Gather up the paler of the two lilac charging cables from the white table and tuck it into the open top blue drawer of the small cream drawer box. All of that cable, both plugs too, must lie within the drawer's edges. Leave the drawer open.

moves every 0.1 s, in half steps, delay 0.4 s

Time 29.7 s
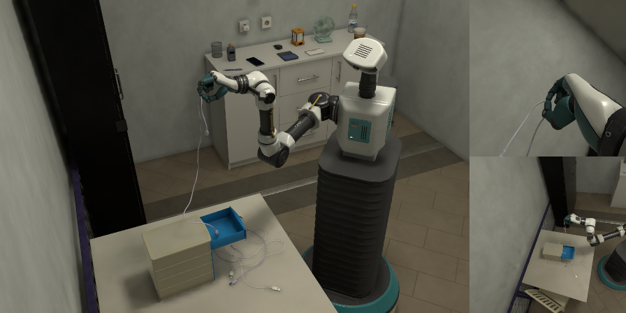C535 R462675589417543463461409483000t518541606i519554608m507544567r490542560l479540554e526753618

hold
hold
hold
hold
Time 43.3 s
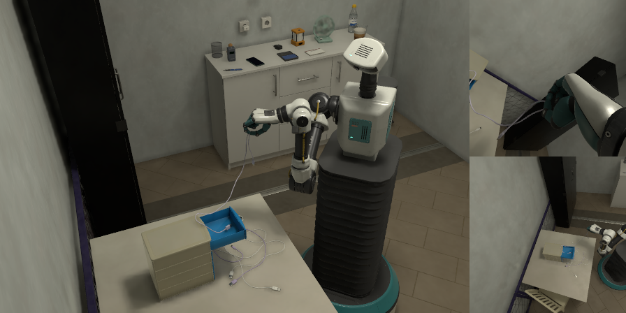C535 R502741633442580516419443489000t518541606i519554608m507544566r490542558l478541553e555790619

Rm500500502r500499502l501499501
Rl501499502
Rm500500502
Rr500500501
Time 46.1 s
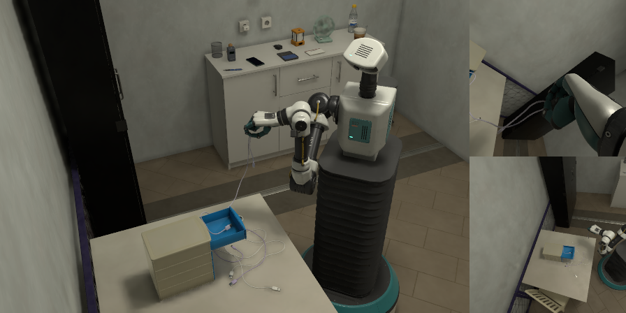C535 R502743632444581519417445491000t518541606i519554608m507544568r490542560l479540554e556792621

R484464389488466492500t500503498
R491474390486466491500i500497498m500500499r500500499
R497484398488468490500t500504498l500500499
R506494421489472491500m500500498r500501498l500501498
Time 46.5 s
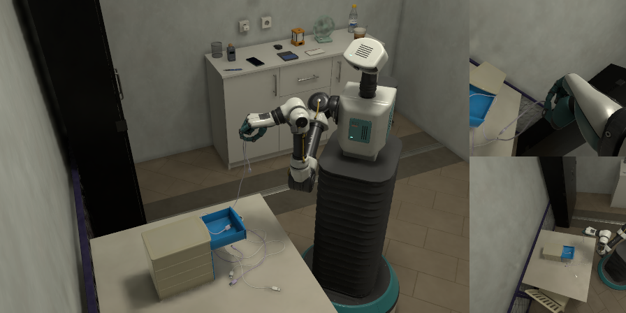C535 R497735612444583499419446477000t518541606i519554608m507544568r490542560l479540554e554785616

R510500445491476492500
R514502459492478494500i501496498m500500498
R514504459494478495500i501497498
R518512442491472492500t500502499i500498499m499500500
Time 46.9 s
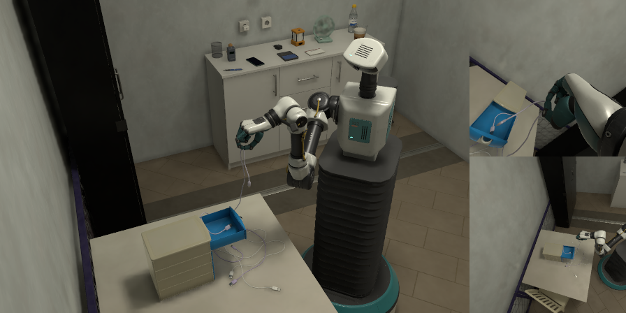C535 R495731593451585484422448465000t517541606i519554608m507544567r490542560l479540554e552778612

R522520422489466491500i500498499m499500502r500499501l500499501
R525528409488462490500
R529530401488462490500m500500502r500499502l500499502
R528532398488462490500
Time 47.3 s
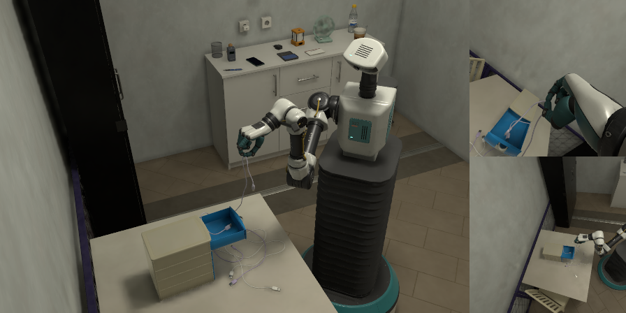C535 R497733581459587471426450454000t518541606i519554608m507544565r490542558l478541553e552778612

R530530397488462490500t501503498i501497498
R530530400485462490500r499500499l501500500
R530530400485462490500t501504498i501496498m500500499l501501499
R530530402486464491500r500501498l500501498
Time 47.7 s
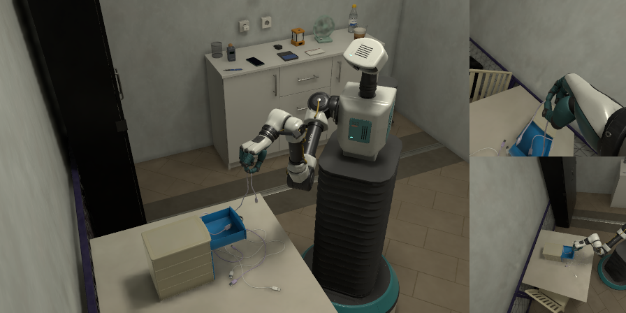C535 R502739562475586457436451441000t517541606i519554608m506544567r490541560l478540554e552781614

R527526410488468492500t500504498m500501498r500501498
R521520429490476494500
R516512450491482495500
R509504474494490498500m500500499
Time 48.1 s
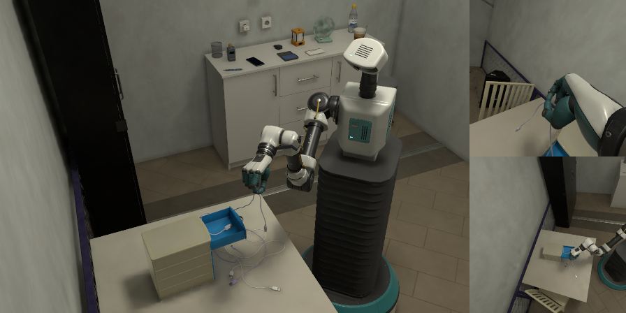C535 R508745541493584445449450430000t518541606i519554608m506544567r490541559l479541554e552784615

R505498491i500497498
Rt500502499i500498499m500499501r500500501
Rm500499502l501500501
Rr500499502
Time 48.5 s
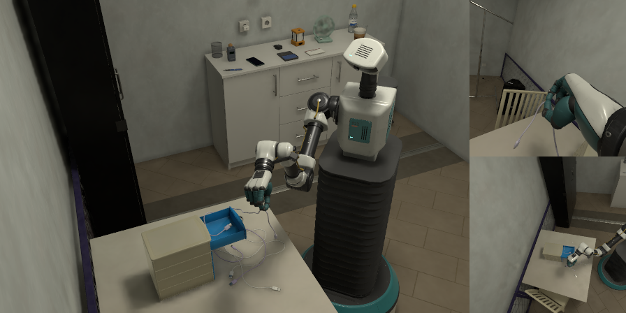C535 R512749528506580441458448425000t518541607i519554608m506545565r490542558l478541553e552783615

Rm500500502l501499502
hold
hold
hold
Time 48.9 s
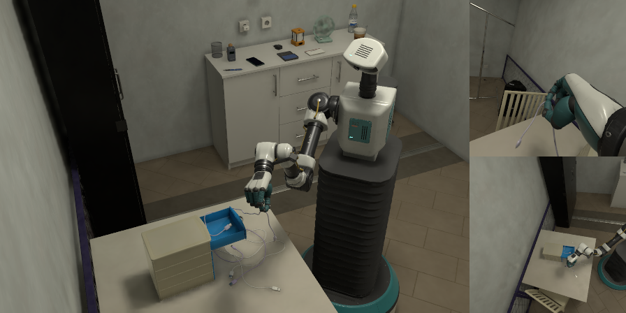C535 R512749527506580440459448425000t518541607i519554608m506544566r490542558l478541553e551783615

hold
hold
hold
hold
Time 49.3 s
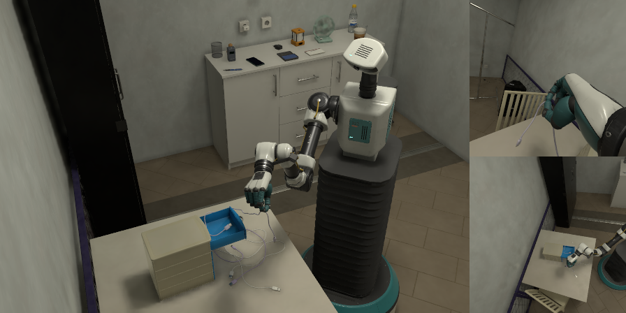C535 R512749527506580440459448425000t518541607i519554608m506544567r490541560l479540555e551783615

R497494497m500500501
R490494494502502501500
R479492488502508504500
R472492484503512505500
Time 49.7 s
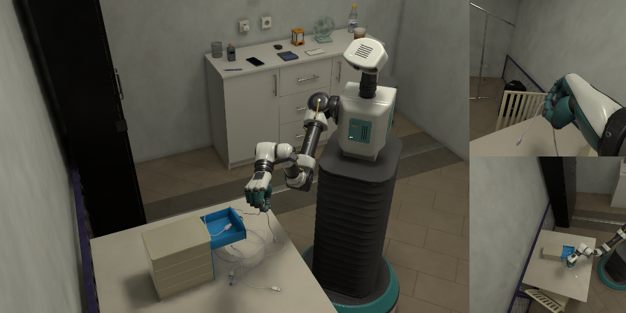C535 R512749527506580440459448425000t518541607i519554608m506544567r490541560l479540555e551783615

R469490481505514507500
R466490479505514507500
R466492479505516510500
R464490480505516510500
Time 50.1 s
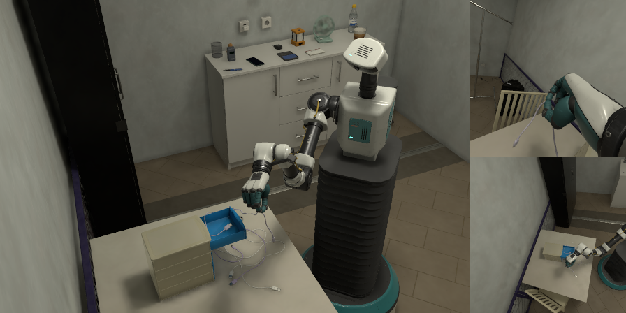C535 R509749526505580441458448426000t518541607i519554608m506544568r490541560l479540555e550782615

R466490482505518510500
R464492480505520510500
R458494475505520510500
R449494470503516505500
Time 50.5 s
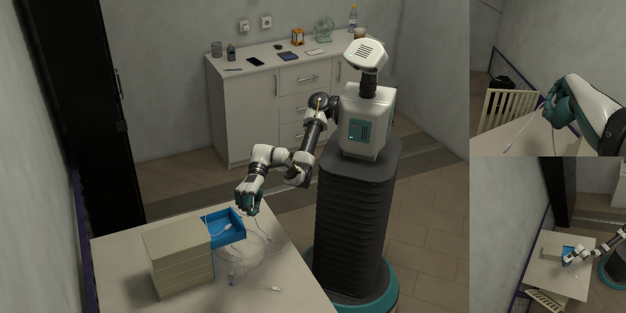C535 R501748522496582443453448428000t518541607i519554608m506544568r490541560l479540555e550777612

R436496467503512503500t500503498
R432498466500510500500i500497498m500500499
R438498471r500501499l500501499
R454498480498504499500t501504498i501496498m500501498r500501498
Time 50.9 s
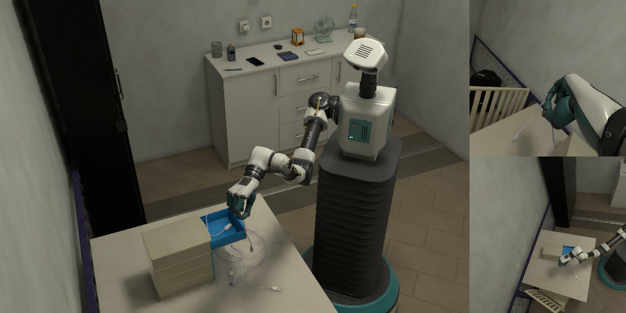C535 R492747517483584449447448433000t518541607i519554608m506544568r490541560l479540555e550770609

R477496491m500501498l500501498
R493496499500502500500
Rt500503498i500497498
Ri500498499m500499501r500500501l500499501
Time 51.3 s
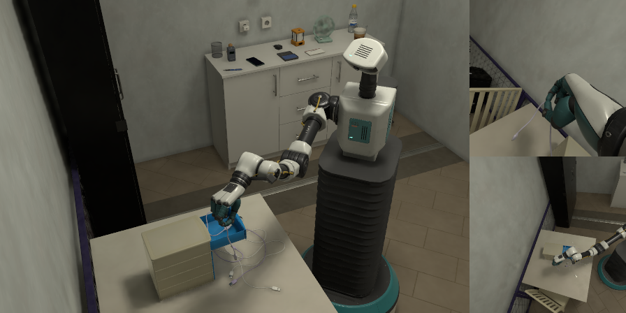C535 R479748511480585450443449435000t517541606i519554608m506544567r490542560l479541554e544759607

R504496501
Rm500499502
Rr500499501l501500501
hold
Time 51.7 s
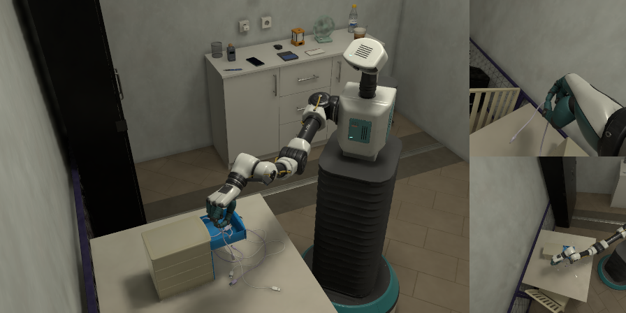C535 R476748510480585451442449436000t517541607i519554608m506545566r490542558l478541553e543755607

hold
hold
hold
hold
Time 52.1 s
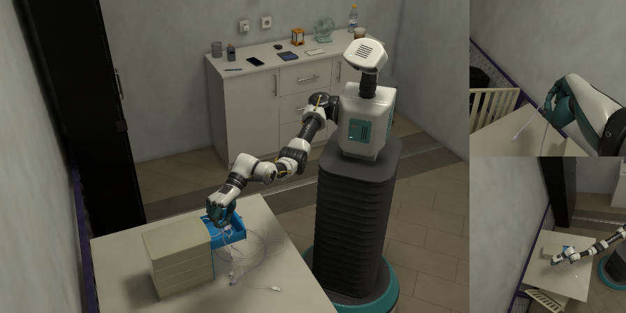C535 R476748510480585451442449436000t517541607i519554608m506543567r490541560l478540554e543755607

hold
hold
hold
hold
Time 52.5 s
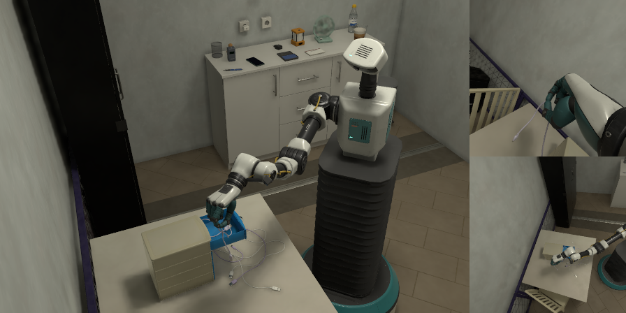C535 R476748510480585451442449436000t517541607i519554608m506543567r490541560l479540554e543755607

R490498512502504501500
R474500525502510504500
R453502544502518507500
R439504556504524508500
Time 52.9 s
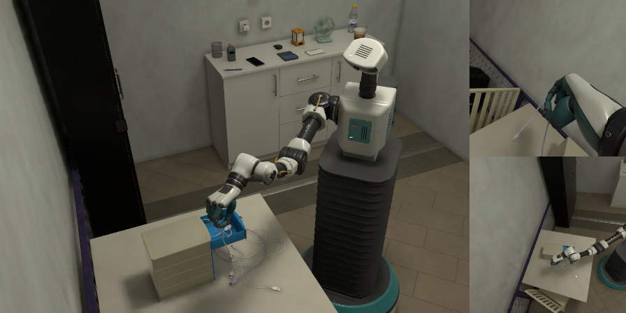C535 R476748510480585451442449436000t517541607i519554608m506543567r490541560l479540554e543755607

R427506567504528511500
R423506569505528512500
R424506572505530512500
R428506575505532512500
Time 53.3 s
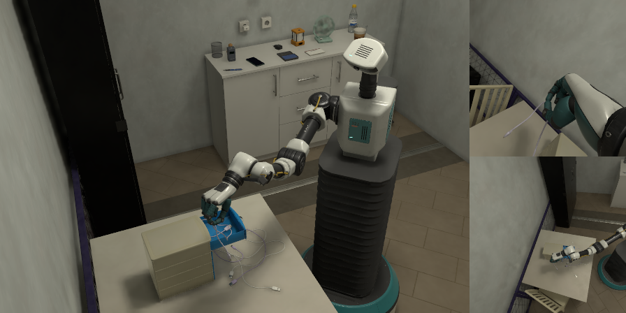C535 R469749515473585454439448440000t517541607i519554608m506543567r490541560l479540554e541757608

R437508583507530511500
R447510591506526508500
R458508599503518505500
R469512608502512501500
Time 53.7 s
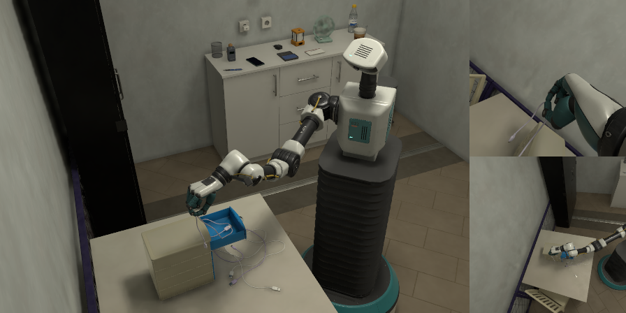C535 R453750529459583463432445451000t517541607i519554608m506543567r490541560l479540554e536761612

R481512609501510498500
R491512610503508497500
R499510609503508497500
R505510609503508497500i501497498
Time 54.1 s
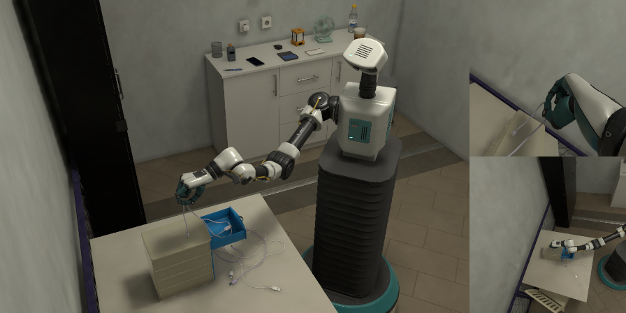C535 R443753548450582473428443461000t517541607i519554608m506543567r490541560l479540554e531768619

R513510603501508496500m500501499
R519508595502504494500t501504498i501496498r500501499l500500499
R530506588m500501498r500501498
R538506585504500495500l500501498
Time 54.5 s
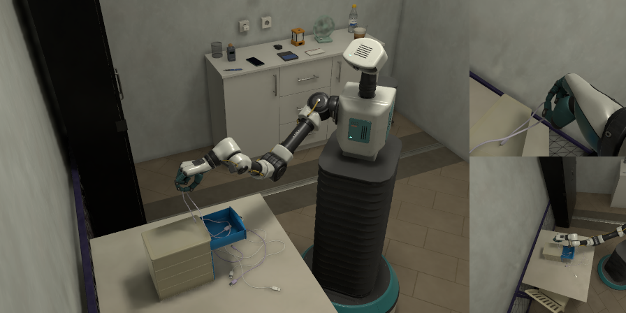C535 R440756570450583476425444464000t517541607i519554608m506543567r490541560l479540554e525780632

R545506580504500495500m500500498
R544504574502500494500
R538502561502500494500r500501499
R529500546
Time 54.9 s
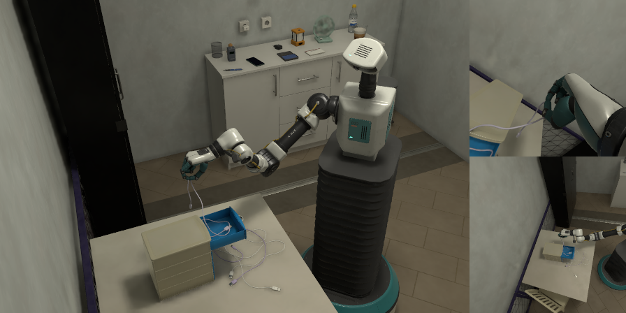C535 R444758588451584478423446466000t518541607i519553608m506545566r490542559l479540554e519788650

R519498524
R509498508t500504498i500497498
Rt500503499i500498499m500500501r500499501l500500501
Rm500500502r500499502l500499501
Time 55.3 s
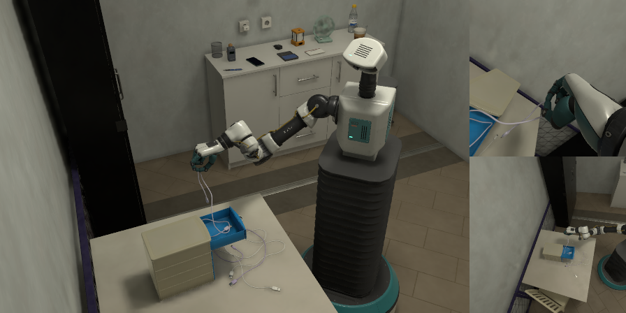C535 R452760602453586480421449465000t518541607i519553608m506544564r490542558l478541552e514788671

Rm500500503l500499502
Rt500503498
Rr500500501
R503494500
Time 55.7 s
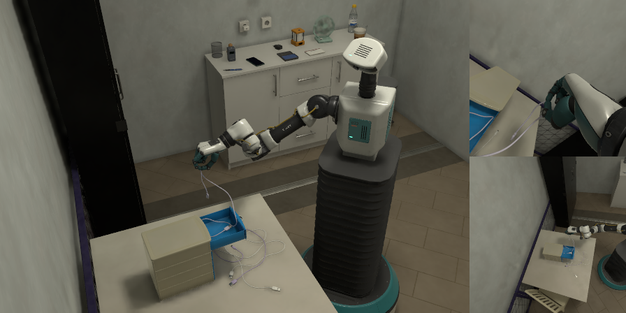C535 R453760604454587480421450465000t518541607i519553608m506544565r490542558l478541553e512786678

hold
hold
hold
hold
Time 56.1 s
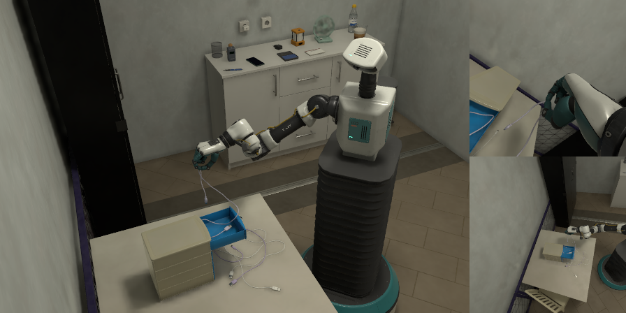C535 R453760604454587480421450465000t518541607i519554608m506544567r490542560l478540554e512786678

hold
hold
hold
hold
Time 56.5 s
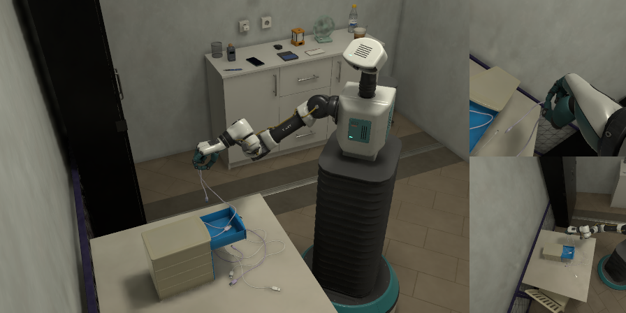C535 R453760604454587480421450465000t518541607i519554608m506544567r490542560l478540554e512786678

hold
hold
hold
R499490483
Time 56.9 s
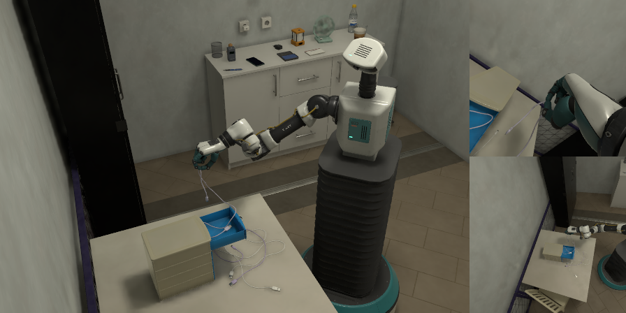C535 R453760604454587480421450465000t518541607i519554608m506544567r490542560l478540554e512786678

R496482465499500502500
R492472438
R489466420499500504500
R488462406499500504500
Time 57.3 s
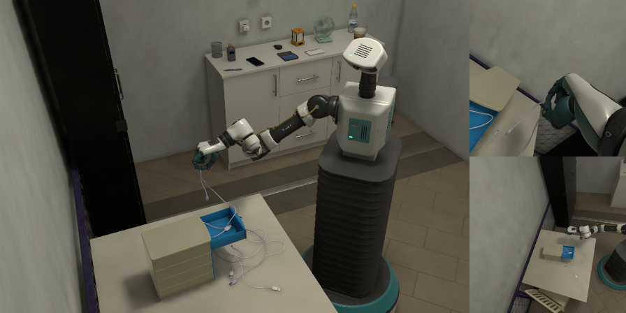C535 R453760604454587480421450465000t518541607i519554608m506544567r490542560l478540554e512786678

R489462402498500506500
R494466398498500506500i500497498
R504474396498500506500t500504498
R516488401499498504500i501496498m500500499r499500499l501500499
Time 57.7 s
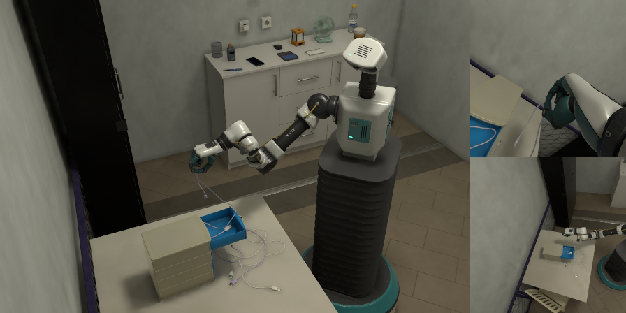C535 R451756593454586479421449465000t518541607i519554608m506544567r490542560l478540554e517789656

R526500407500496500500
R536510415501494498500t501504497m500500498r500501498l500501498
R543516418501492498500
R546522421501492498500t500503498i500498499l500501500
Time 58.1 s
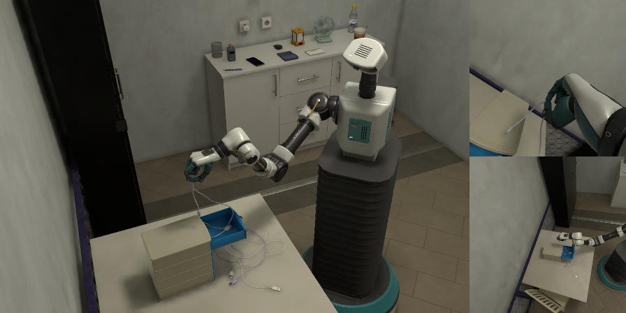C535 R449750570451585478423447465000t517542607i519554608m506544567r490542560l478540554e526781632

R549526424500494497500m500500501r500499501l501499501
R549526426500494497500m500500502l501499502
R547524429500494497500r500499502
R538518443501494498500
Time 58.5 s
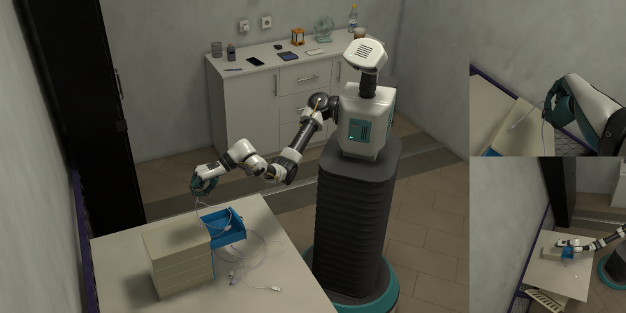C535 R455752555453585477424448462000t518542607i519553608m507544566r490542558l478541553e535777620

R528512461500496500500
R517506480
Rm500500501
R503496500
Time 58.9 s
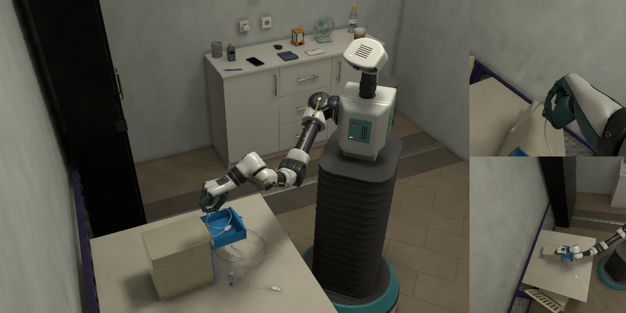C535 R465759538456587476424450458000t517542607i519553608m507544567r490541560l479540554e543774614

hold
hold
hold
hold
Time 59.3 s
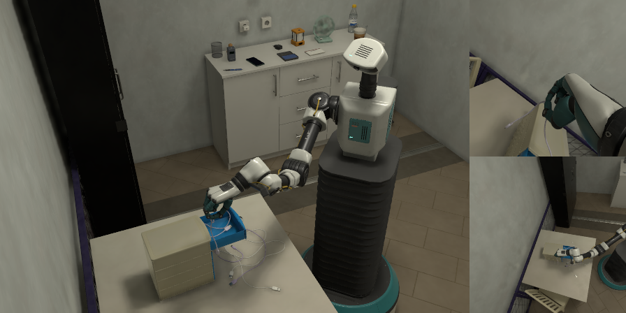C535 R467760534456587475425450457000t517542607i519553608m507544568r490541560l479540554e546773612

hold
hold
hold
hold
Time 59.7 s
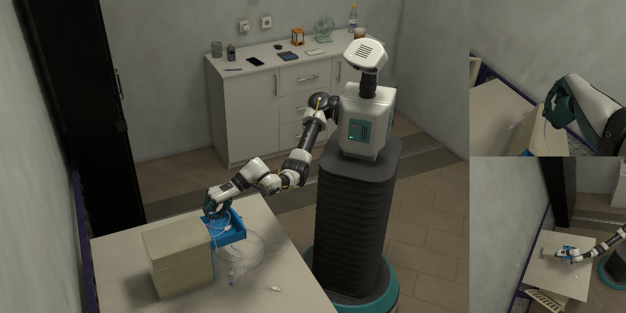C535 R467760534456587475425450457000t517542607i519553608m507544568r490541560l479540554e546773612

hold
hold
R504496514501492498500
R502496528503484497500
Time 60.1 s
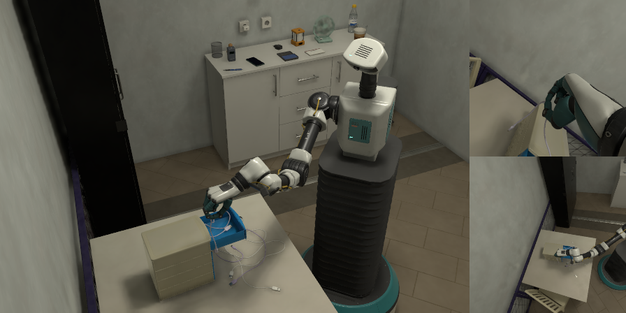C535 R467760534456587475425450457000t517542607i519553608m507544568r490541560l479540554e546773612

R502494547504476495500
R502494557504470495500
R504494566507464495500
R503494571507462495500
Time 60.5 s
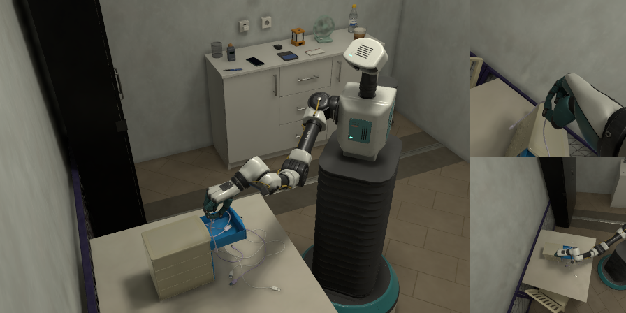C535 R467760535457587475425450456000t517542607i519553608m507544568r490541560l479540554e545774612

R505492572507460495500
R504494569508460494500i501497498m500500499
R504494564508460494500t501504498r500500499l500500499
R502496557506460492500m500500498r499501498
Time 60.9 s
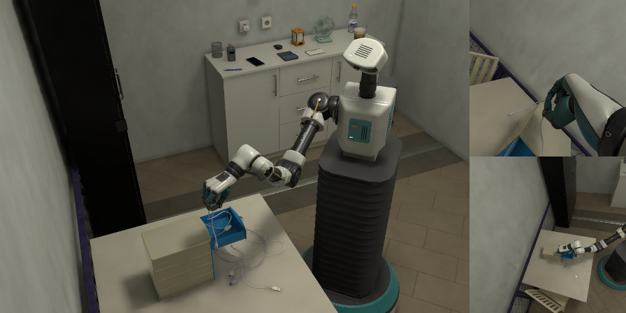C535 R468760547466589470436454439000t517542607i519553608m507544568r490541560l479540554e539780620

R504506551508460494500m500500498l500501498
R507518545508462494500m500500498r500501498
R511536533511466493500
R513548522511468493500r500500499
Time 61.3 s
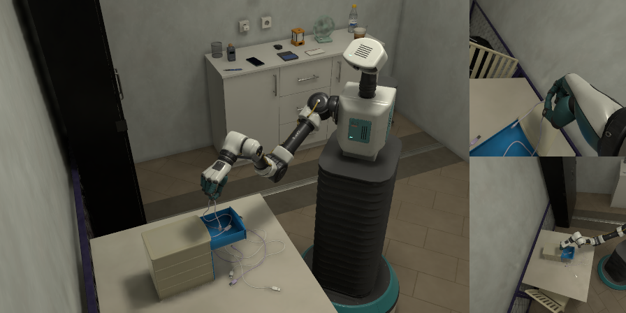C535 R468760559478591466453460421000t517542606i520552607m507544567r490541560l479540554e526783634

R523558509512468495500
R531558503511468496500
R550556500510472498500t501502499i500498499
R562554501508476499500m500500501r500500501l500500501
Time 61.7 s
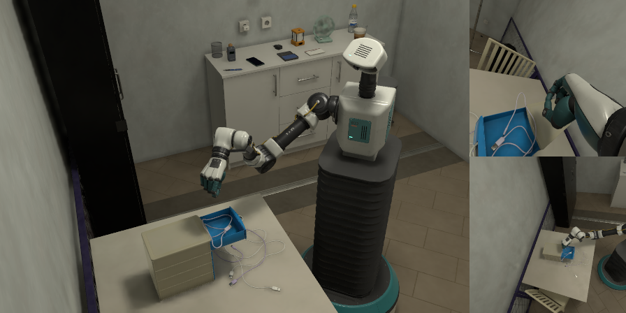C535 R470765567489594468473466410000t517542606i520553608m507544565r490542558l478541552e516782650

R572550498508480499500m500500502r500499502l500499502
R572548498508482499500t500502498i500499499
R562538498506486500500m500500502r500499502
R548528499504488498500r500500501l501500501
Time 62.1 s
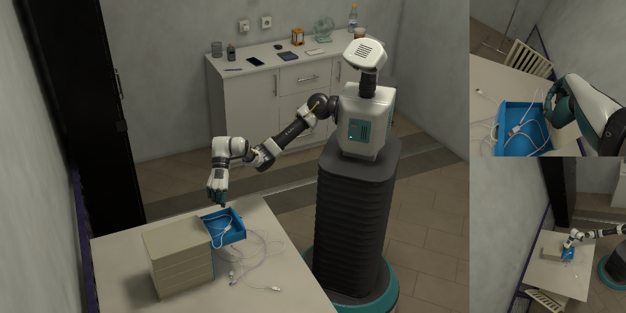C535 R477777568497596474491474404000t517542606i519553608m507544565r490542557l478541552e515785655

R528514498
hold
hold
hold
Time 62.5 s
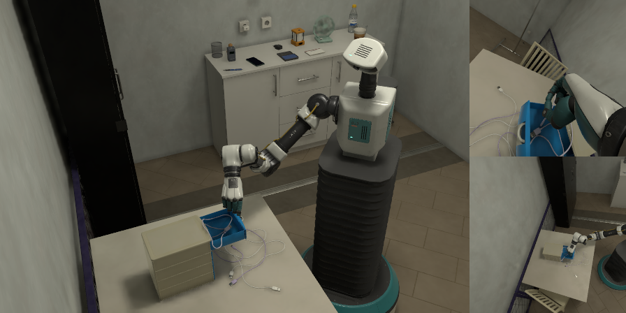C535 R490786568500598478502478402000t517542606i519553607m507544567r490541560l478540554e520792656

Rt501501499
R500494500502504501500t500499500i500501500m500500501r500500501
R498488496502510501500t500490502i499510501m500500502r500500502l500500502
R495480490500520500500t498480502i497520501r500499505l500500503
R490474487500530500500t498478501i497522500m500500505
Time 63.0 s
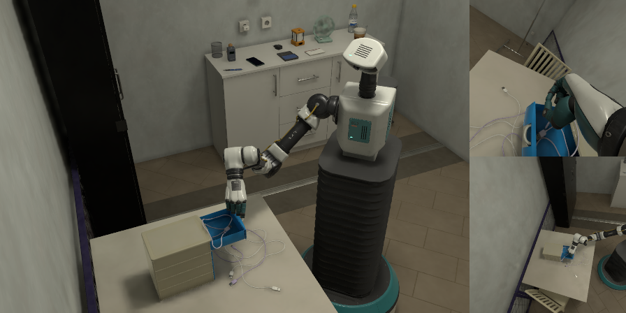C535 R492788567501598479504479402000t517542606i519553607m507544568r490541560l479540555e522793655

R486470483503536500500i498515499m500499505r500499503
R484466479503540500500t500492499r500500502l500500501
R484466479503540500500i500501500r500500501
R484466479502540501500t501499499
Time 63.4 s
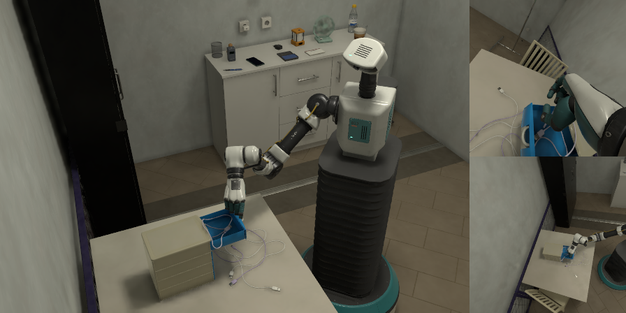C535 R491786566499598479495479402012t516529608i517567609m507544569r490541564l478540557e523793653

R483468480502540501500i500499500l500499501
R483470480502540501500
R484474481503540500500
R486478480503540500500l501500501
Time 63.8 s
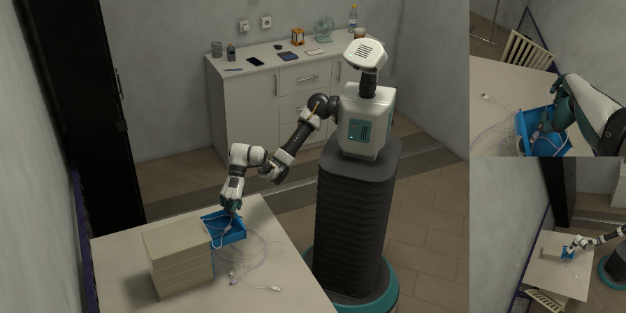C535 R487780562495598482470481407028t516517607i516577608m507543574r490540566l478540558e529792642

R484482479503540500500
R484486479503540500500
R481488479502540501500
R481492479500540500500
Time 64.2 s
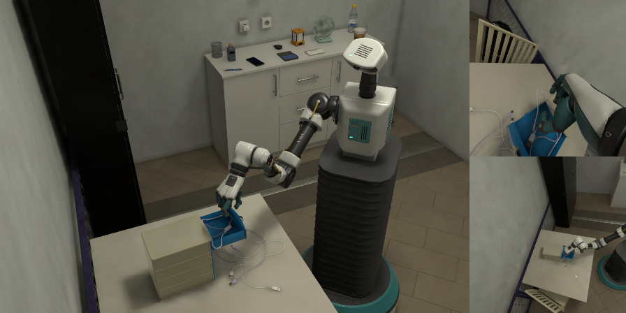C535 R483776558491598485446483418027t516517606i516576608m507543574r490540566l478539559e535788630

R481494479500540500500
R481498479500540500500
R480498478502540501500
R480500478503540500500
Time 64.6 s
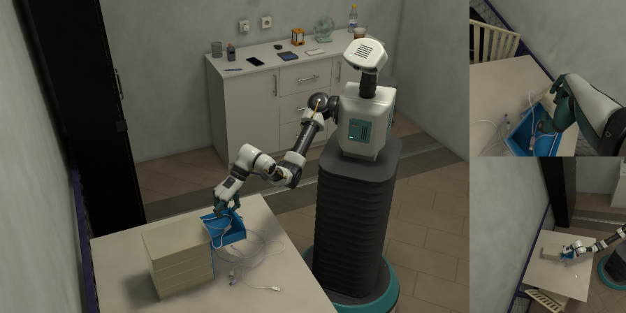C535 R479774554488599489425484436027t516517606i516576607m507543574r490540566l479539560e540783621

R480500480501538498500
R481502482500536500500
R485500484500532500500
R491498489500526500500
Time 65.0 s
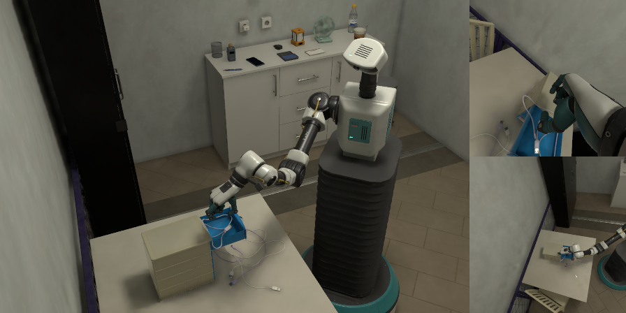C535 R474774549487599493410485458027t516517606i516576607m507543574r490540566l479539560e543777615

R495496493500516500500
hold
hold
hold
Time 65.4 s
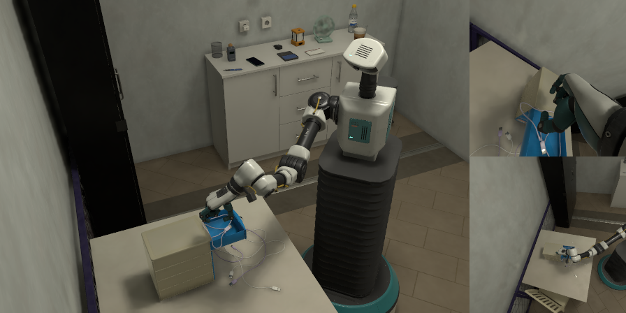C535 R470775546487599497403486480027t516517606i516576607m507543574r490540566l479539560e543767610

R503516500t500498501i500502500
R501534496
R498560493501498498500
R496568492500498497500
